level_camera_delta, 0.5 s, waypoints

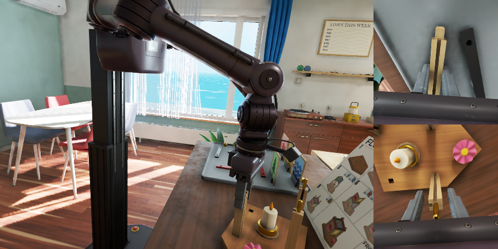R 156 292 455, -1 100 0, -55 0 -84, 41. L 374 399 1107, 0 100 0, -60 0 -80, 19. Base. Camera 422, 2 25 97, 100 -7 0

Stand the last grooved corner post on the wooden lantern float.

R434419565539488477500 L442437421508456516490 B500500500
